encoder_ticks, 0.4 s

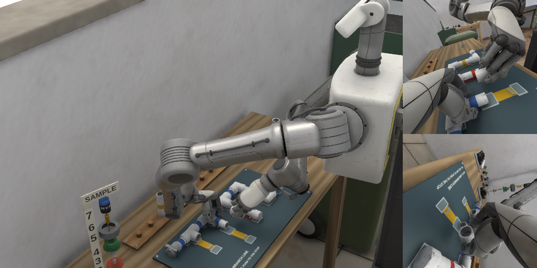R joints 37 24 -99 114 -21 -73 33, 408 60 69, 59 -19 -79, 30 95 0, 17, tips 15 27 134, 17 71 135, 7 49 67, -11 47 60. L joints 72 37 -126 79 -11 35 81, 474 91 33, -34 4 -94, 10 99 0, 12, tips 15 -29 134, 17 -68 136, 7 -48 70, -11 -46 63. Torso joints 922. Base. Camera -135 1336 1245, 40 -75 -52, -89 -45 -4
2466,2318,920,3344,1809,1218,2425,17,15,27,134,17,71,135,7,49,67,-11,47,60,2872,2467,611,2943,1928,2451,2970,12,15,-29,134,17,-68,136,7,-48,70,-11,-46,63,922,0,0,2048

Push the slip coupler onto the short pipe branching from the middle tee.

2473,2265,869,3252,1732,1284,2409,2,16,42,130,18,58,132,7,49,68,-11,46,60,2872,2467,611,2942,1928,2451,2970,0,15,-35,133,17,-60,134,7,-48,71,-11,-45,63,923,0,0,2048
